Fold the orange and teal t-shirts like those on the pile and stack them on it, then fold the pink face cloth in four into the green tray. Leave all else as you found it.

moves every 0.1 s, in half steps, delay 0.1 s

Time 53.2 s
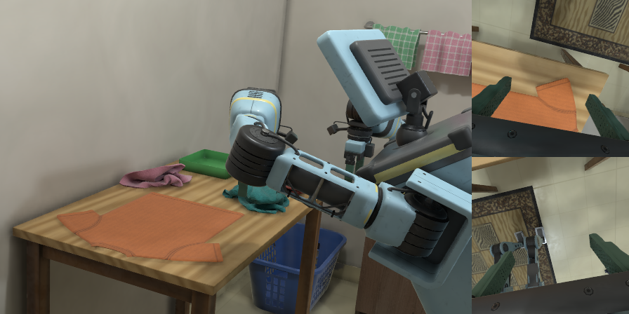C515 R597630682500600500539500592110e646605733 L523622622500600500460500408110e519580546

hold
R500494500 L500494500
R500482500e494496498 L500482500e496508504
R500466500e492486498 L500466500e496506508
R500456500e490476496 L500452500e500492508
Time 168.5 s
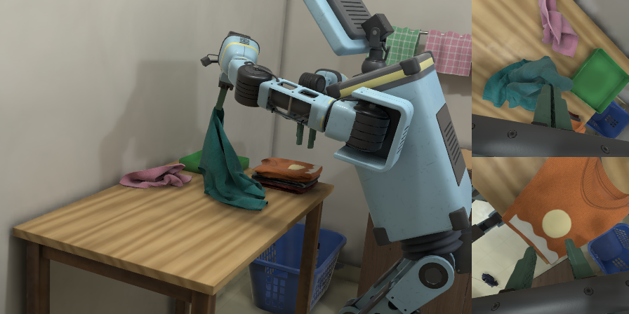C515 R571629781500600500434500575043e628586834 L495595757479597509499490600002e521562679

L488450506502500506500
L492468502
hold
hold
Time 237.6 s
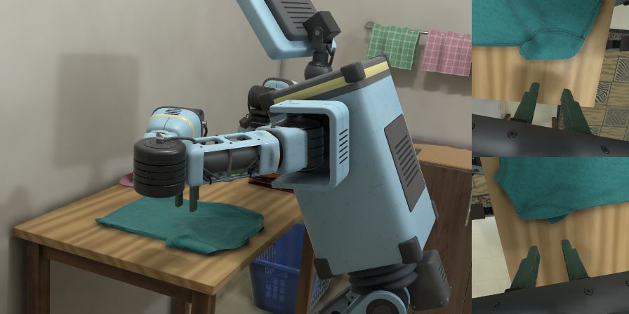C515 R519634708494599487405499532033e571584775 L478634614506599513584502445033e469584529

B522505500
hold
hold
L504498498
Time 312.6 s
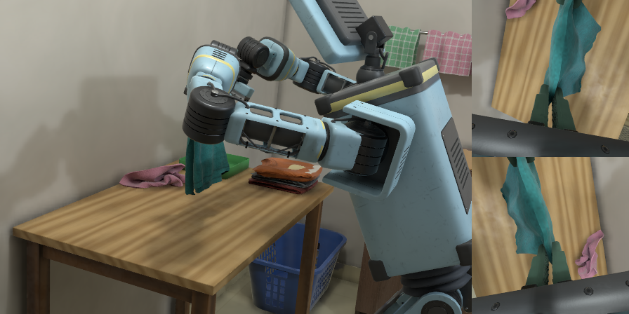C515 R494594691457590494415462537007e567565752 L484595665476590535585537463007e494567571

hold
hold
hold
hold
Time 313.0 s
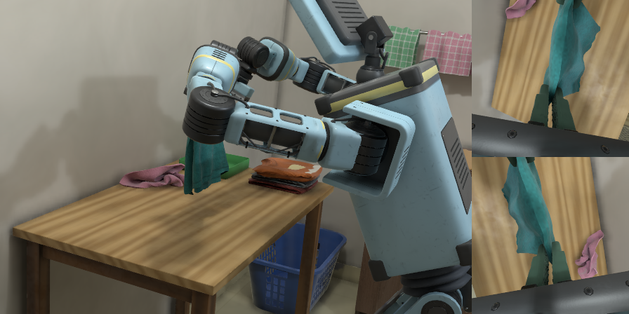C515 R494594691457590494415462537007e567565752 L484595665476590535585537463007e494567571

hold
hold
hold
hold
B500498500
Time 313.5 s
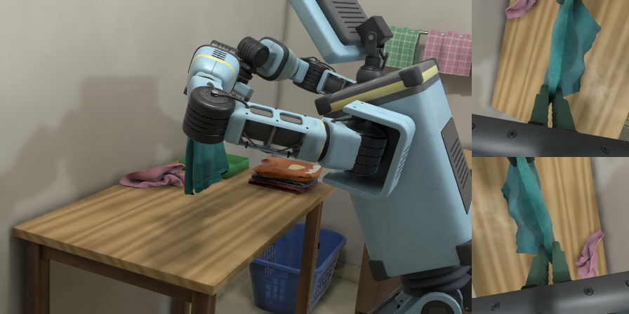C515 R494594691457590494415462537007e567565752 L484595665476590535585537463007e494567571

B499495500
B499492500
B499489500
B498487500
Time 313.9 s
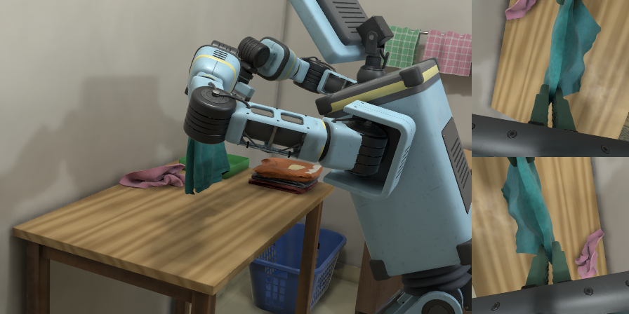C515 R496594693457590494415462537007e568565755 L485594667476590535585537463007e496567573

B498484500
B497482500
B497479500
B497477500
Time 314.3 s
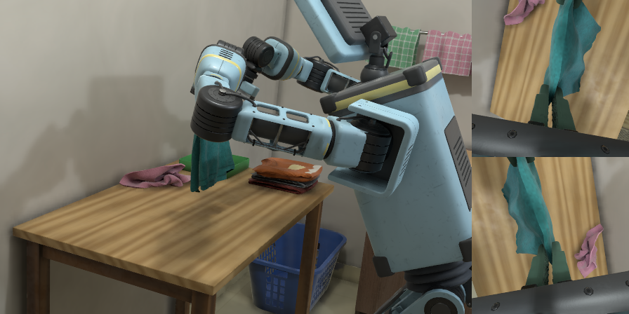C515 R499594700457590494415462537007e572565761 L489595673476590535585537463007e500567580

B497475500
B496473500
B496471501
B496469501
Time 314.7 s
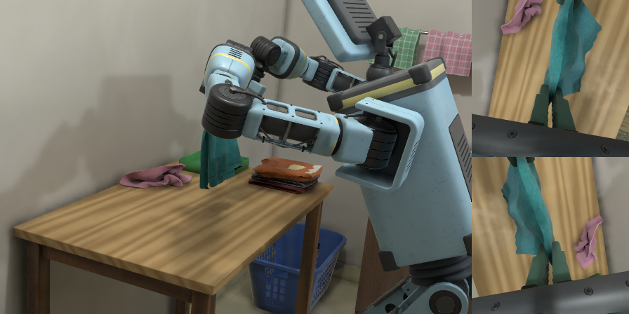C515 R505594709457590494415462537007e578565771 L495595682476590535585537463007e506567590

B496467500
B495466500
B495465500
B495463500
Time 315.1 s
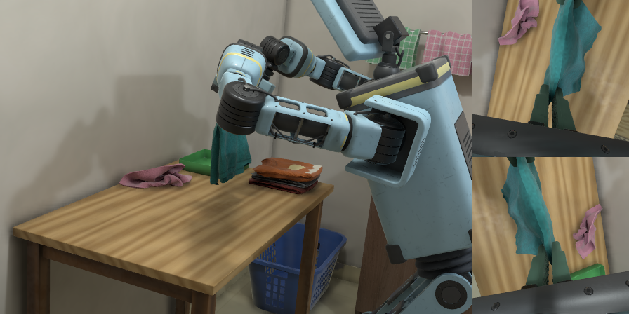C515 R513594722457590494415462537007e586565784 L502595695476590535585537463007e514567603

B495462500
B495461500
B495461500
B495460501
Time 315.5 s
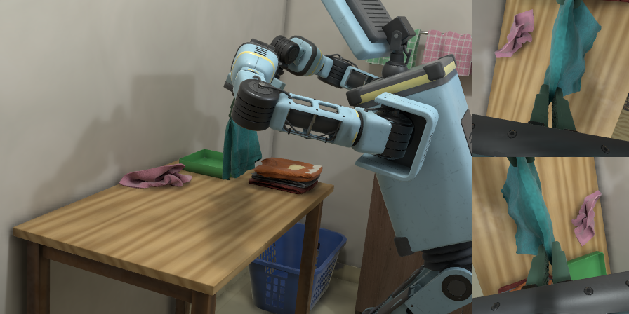C515 R521594736457590494415462537007e595565799 L511595709476590535585537463007e523567617

B494460501
B494460500
B494460500
B495461500
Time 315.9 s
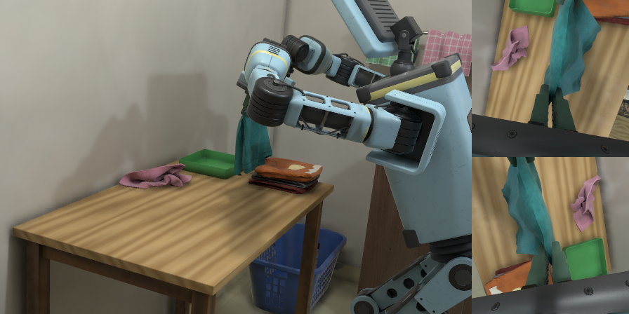C515 R531594751457590494415462537007e604565814 L520594724476590535585537463007e532567632

B495461500
B495462500
B495463501
B495464500
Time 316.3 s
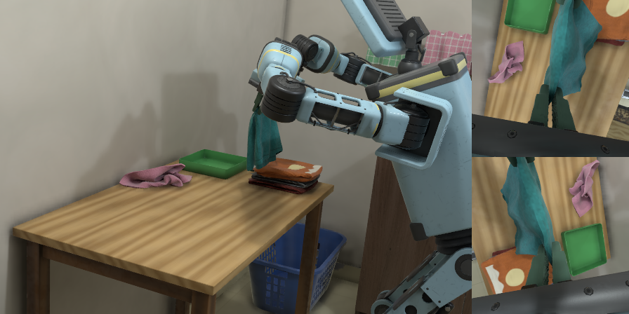C515 R539594766457590494415462537007e612565828 L529595739476590535585537463007e541567647

B495465500
B495466500
B496467501
B496469500
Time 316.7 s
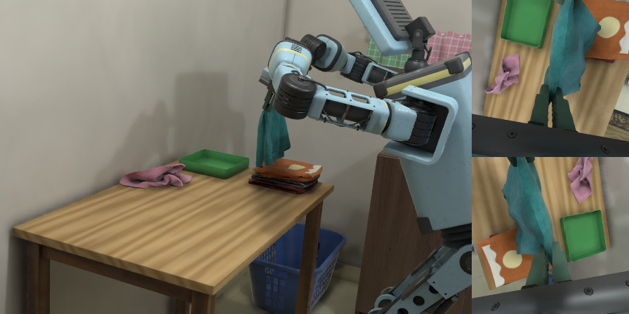C515 R547594778457590494415462537007e620565841 L537595752476590535585537464007e549567659

B496472500
B496474500
B497476500
B497478500
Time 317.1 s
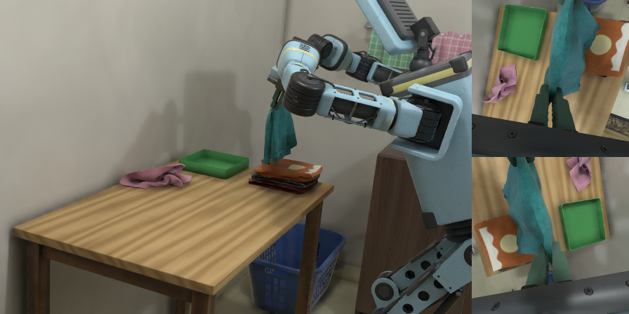C515 R554594789457590494415462537007e626565851 L543595762476590535585537464007e555567669

L500500500 B497480500
B498482500
B498485500
B498488500
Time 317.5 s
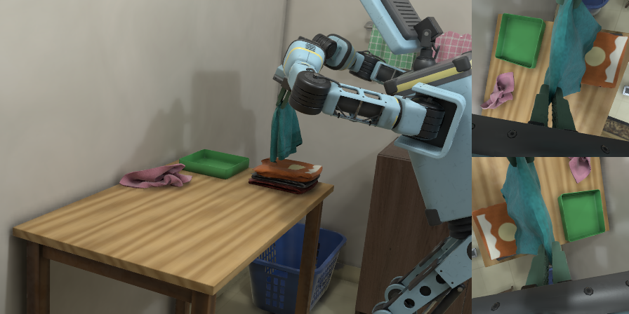C515 R558593796457590494415462537007e630565858 L548594769475590535585537464007e559567676

B499491500
B499493500
B500496500
hold
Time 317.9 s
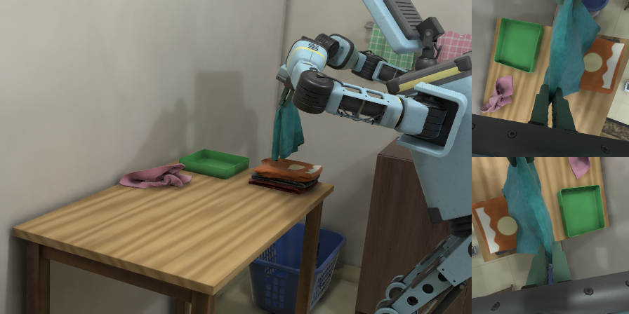C515 R560594799457590494415462537007e632565860 L549595773476590535585537464007e560567679

hold
hold
hold
hold
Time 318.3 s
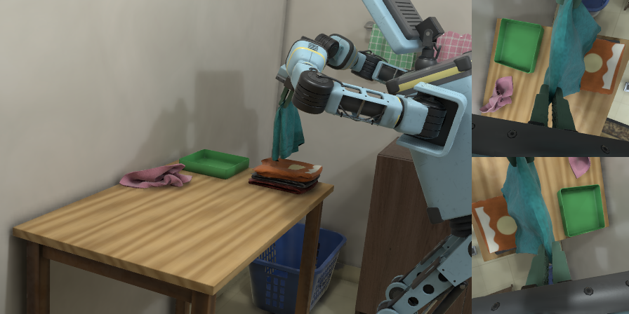C515 R560594799457590494415462537007e632565860 L549595773476590535585537464007e560567679

hold
hold
R496500502 L496500502
R478500512502500504500 L478500510502500504500
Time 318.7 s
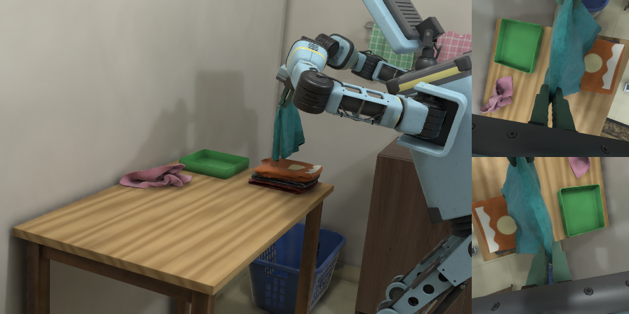C515 R560594800457590494415462537007e632565860 L549595773476590535585537464007e560567679

R460502522504500510500 L460502520504500510500
R450504526506500512500 L450504526504500512500
R448504526506500510500 L448504526504500512500
R450502526506500510500 L448502524506502512500
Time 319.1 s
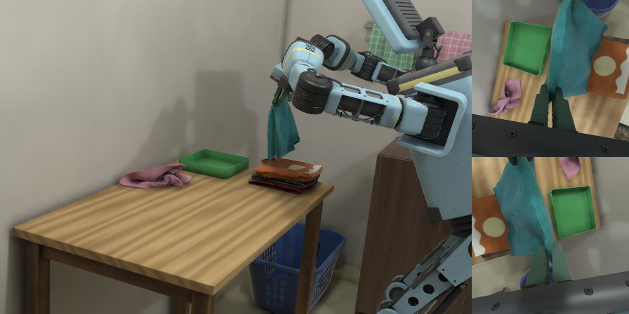C515 R551594804452588497418456536007e630566859 L541595777470588537583543464007e560568682

R450502526504500512500 L448500524506502512500
R450502526504500512500 L448500524506500510500
R452504526506500510500 L452504524504500510500
R466514516504500510500e498504498 L466516518504500510500
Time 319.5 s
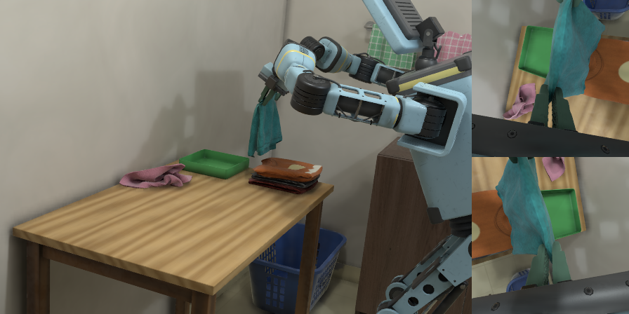C515 R540594810445584499421449534007e628568857 L529595783464584541579551466007e559569686

R482526506504500508500 L482526508504500508500
R492532504504502506500 L490532502504500506500
R492534504502500506500 L492534502502500506500
R490532504502500508500 L490532504502500506500
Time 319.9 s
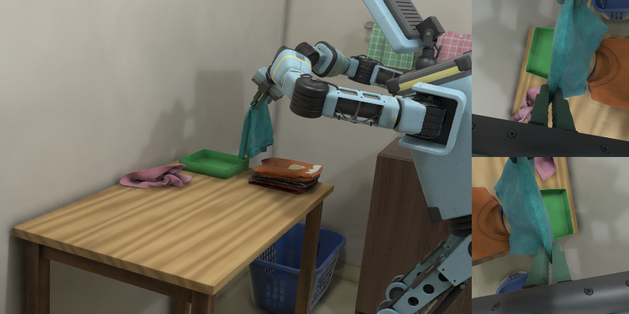C515 R536600811441581502424444533007e628571858 L525601784459581543576556467007e559573686

R492530504502500506500 L490528506502500506500
R496520502 L494520502502500504500
hold
hold
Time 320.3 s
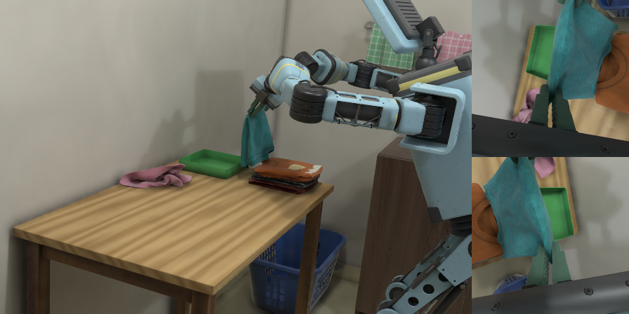C515 R534605812439579502426442532007e629574858 L524606785457579544574559467007e559576685

hold
R500500502
hold
hold
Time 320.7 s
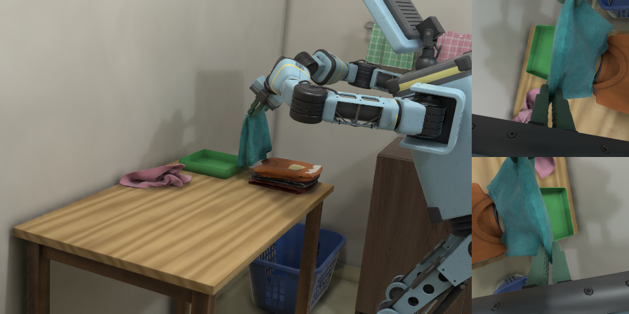C515 R534605812439579502426442532007e629574859 L524606785457579544574559467007e559576685

hold
hold
hold
hold
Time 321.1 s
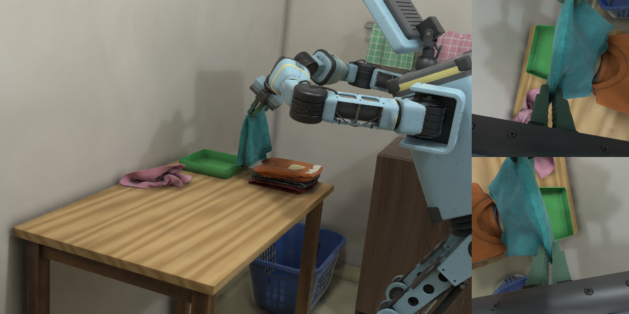C515 R534605812439579502426442532007e629574859 L524606785457579544574559467007e559576685

R502508500 L502508500
R506514498 L506514498
R516514492502500502500 L516514492500500502500
R528508486 L528508488
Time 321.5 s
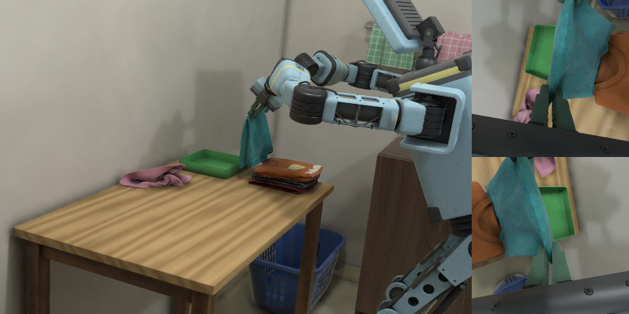C515 R535607812439579502426441532007e629575859 L525608785457579544574559467007e559577684

R534506484 L534506486502500502500
R534506484500500502500 L534506486502500502500
R532508484500500504500 L534508484
R534510484e512498514 L534510484500500502500e502498482
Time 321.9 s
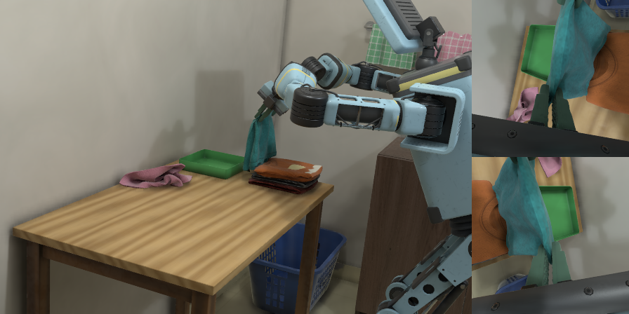C515 R542609809437578503427440532007e632576862 L532610782456578544573560468007e559578680

R536510484502500502500 L534512486502500504500e502498482
R534510486502500502500 L534510486
R530512486 L532512486
R528516486500500502500 L528516488500500502500
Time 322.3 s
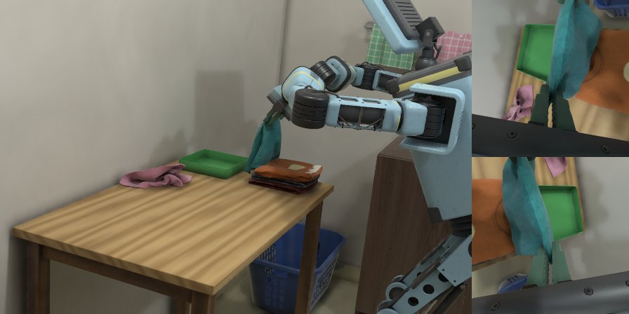C515 R550611805436577504428438531007e634576864 L539612778454576545572562469007e560578676

R528514486 L526516488
R528516486 L528514488
R528516488 L530516488
R528516488502500502500 L528516488500500502500
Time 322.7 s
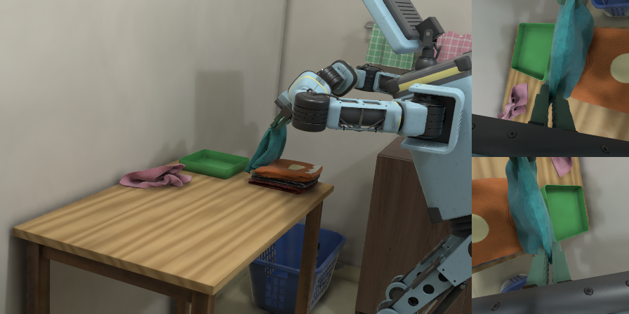C515 R556615802435576504428438531007e635578865 L546615776453576545571562469007e560580674

R528518488 L528518488
R530522486 L528522488502500502500
R530522486 L528524488
R530522486500500502500 L530522488
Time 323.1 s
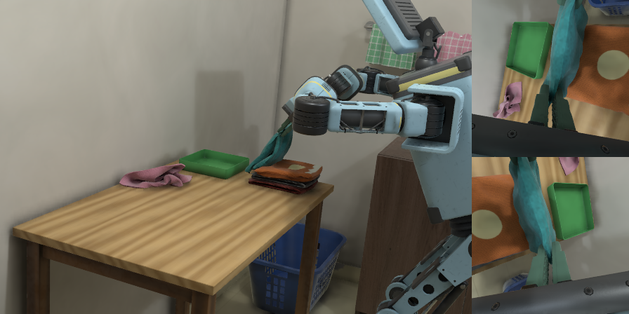C515 R562619800435576504429437531007e635581866 L552620773453575546571563469007e560583672

R528522486 L530522488500500502500
R526522488 L528522488
R516514492e500500500 L516514492
R506504498
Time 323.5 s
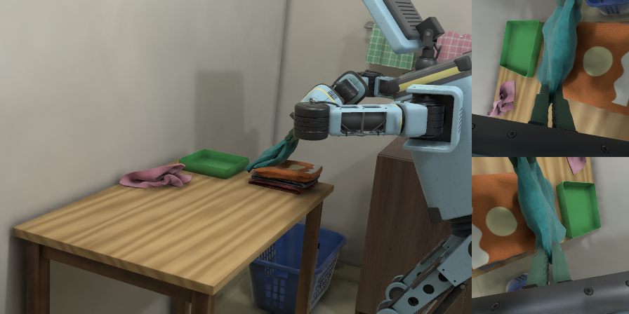C515 R568624797434575504430436531007e636583866 L558625770452575546570564469007e561586671

L500500500
hold
R500500500
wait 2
R506508496502500502500 L508508498502500502500
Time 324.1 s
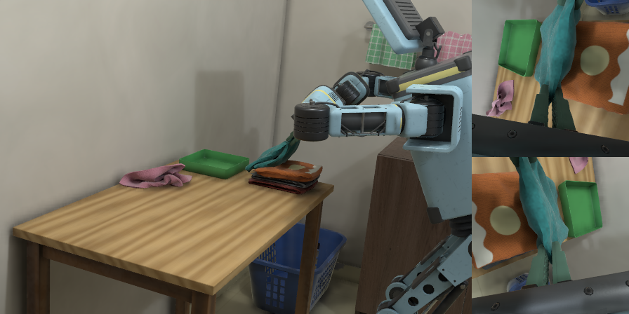C515 R568624797434575505430436531007e636583866 L558625770452575546570564469007e561586671

R516518492 L516518492
R522524488500500504500 L522526488502500504500
R522524486500500504500 L522526488e502510498
R524526488502500504500 L522526488500500504500
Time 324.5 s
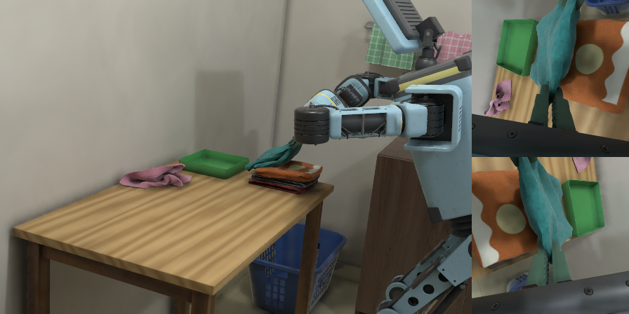C515 R572628795432574505431435531007e635586866 L561629769451573547569566470007e561589670

R524526488 L522524490
R520526488502498502500 L522526490502500502500
R518526490502500502500 L520526490502500502500
R518526492502500504500 L518526490502500504500
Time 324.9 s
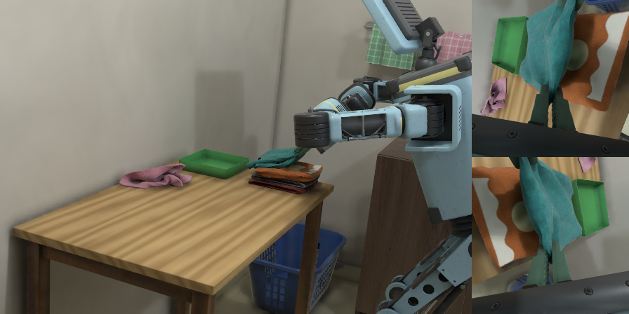C515 R576634793431572506432433529007e635590865 L566634766449572547568567470007e562593670

R518526492 L516526492
R518526492500500502500 L518528492500500502500
R516524492502500504500 L518524494500500504500
R512520492 L512518496
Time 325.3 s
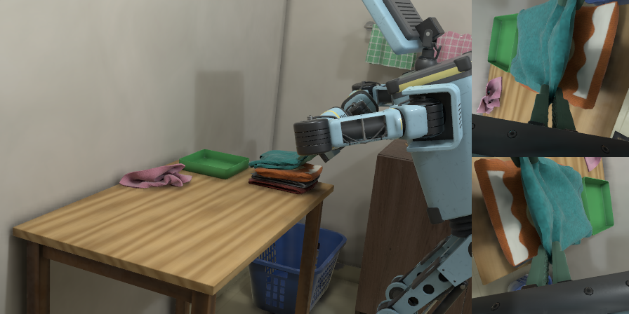C515 R580639791430571506434431529007e635595864 L570640764448571548566569471007e563598670

R506508496e498500496
hold
hold
hold
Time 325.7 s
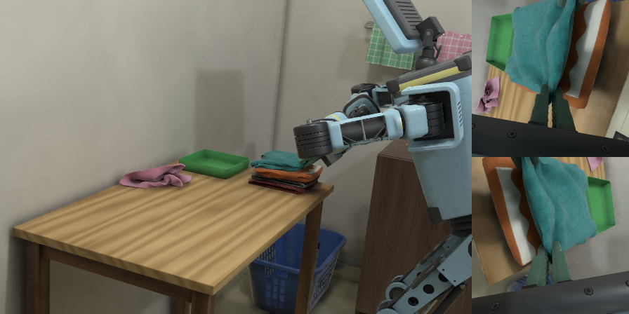C515 R581641791429570507434430528007e635595863 L571642764447570548566570471007e563598670

hold
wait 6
L500502498
R502506498 L502506498502500500500
R502514496500500502500 L504512496502500502500
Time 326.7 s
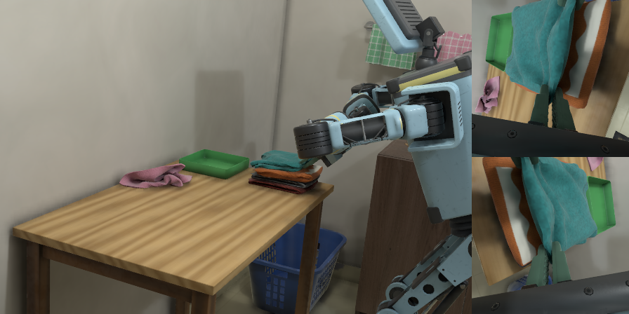C515 R581641791429570507434430528007e635595863 L571642764447570548566570471007e563599669

R504518496 L504516496
R504516496502500502500 L504516496500500502500
L502510498
R500502500500500502500
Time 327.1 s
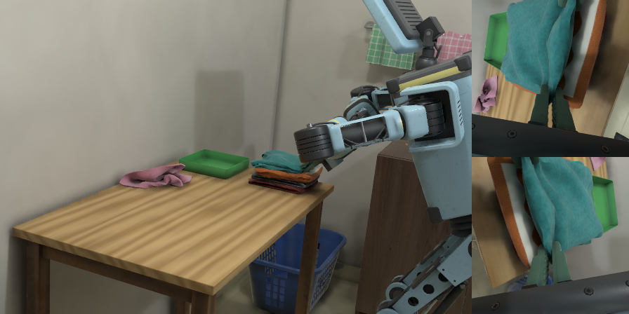C515 R582644790428569507435429528007e634598862 L572645763446569548565571471007e564601669

R500500500
hold
R500500500500500500505 L500500500500500500505
hold
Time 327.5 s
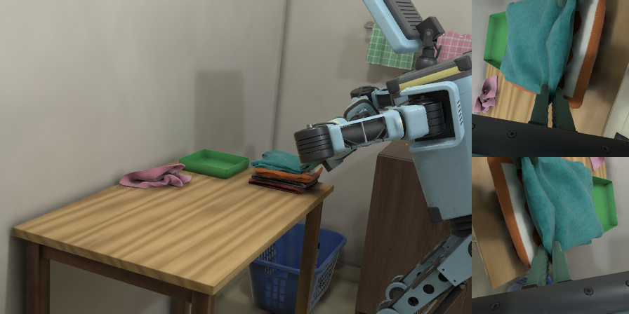C515 R582644790428569507435429528009e634598862 L572645763446569548565571471009e564601669

R500498500500500498507 L500498500500500500507
L502498500
R502498500500500498508 L502498498500500498508
R502498500
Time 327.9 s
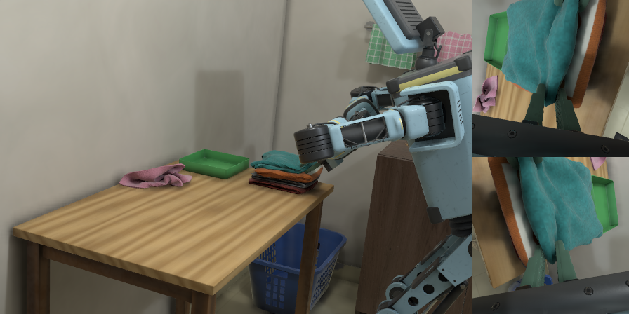C515 R582644790429570507434430528024e634598862 L572645763447569548565570471024e564601669

R502496498 L502498500500500498500
R508494496498500496500 L508494498498500496500
R514490494496500492500 L514488494496500492500
R516488492494500490500 L518486492496500490500
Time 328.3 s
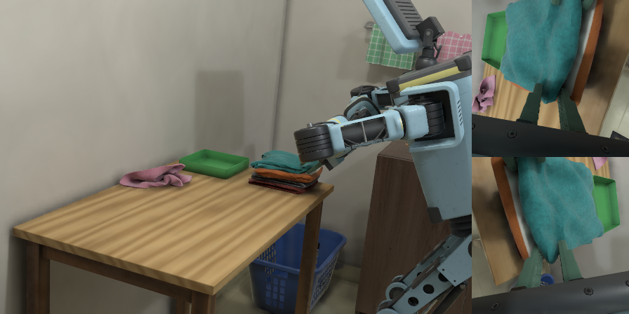C515 R584643789431572506432433529024e634597862 L574644762449572547568567470024e563599669

R516486492494500490500 L518488492496500490503
R518486492496500490500 L516488492496500490500
R516486492496500490503 L516486494494500490500
R510480494494500484500 L512478496492500484500e492470506
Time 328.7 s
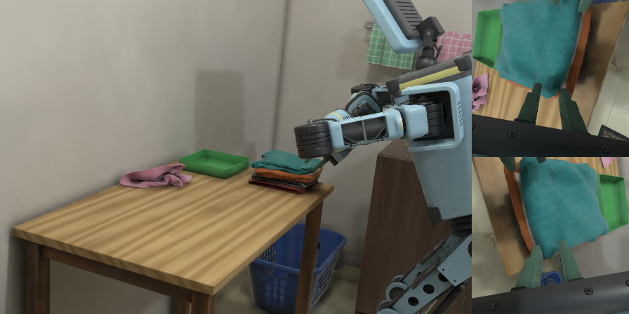C515 R588640787437577503427439532025e634595862 L577641760455577545573561468027e563597669

R504470500490500480504 L506468498490500478500e492460502
R500462502490500478500 L500462500490500476500e494460498
R500460500490500476500 L500462500490500476503e496462500
R500462498490500476500 L502462500490500476500e496464504
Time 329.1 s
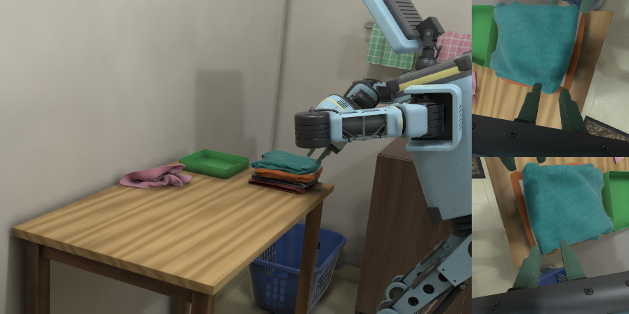C515 R588632787450587498418454535029e634589864 L578633760468587538582545464030e561589670

R500464498488500476500 L502464500490500476500
R500476500492500484500 L502476500494500484500
hold
hold
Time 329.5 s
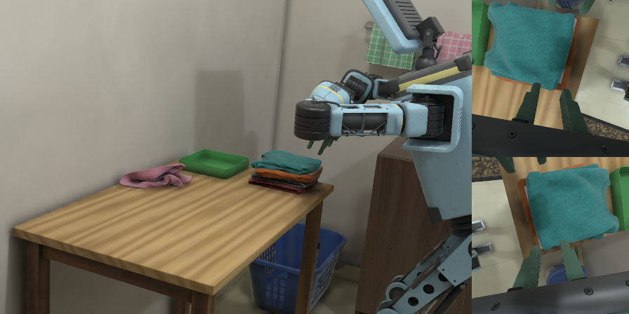C515 R589627787461592493414466538029e634586864 L578628760479592534586534463030e561584670

hold
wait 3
B502503500
B505506500
B508510500
